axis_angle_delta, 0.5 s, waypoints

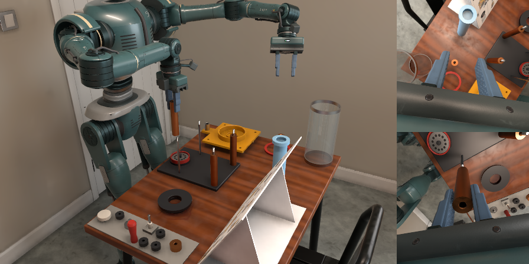R 327 -92 293, 0 -1 -100, 97 -25 0, 25. L 627 168 381, 19 -46 -87, -93 -38 0, 41. Base. Camera 1029 -1023 818, -48 74 -47, 85 53 -4

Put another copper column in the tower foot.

right position: 0.1 0.5 -11.7; rotation: 0.92 -0.18 -0.34 0.3; gripper: 1.3
left position: 0.0 -0.1 0.0
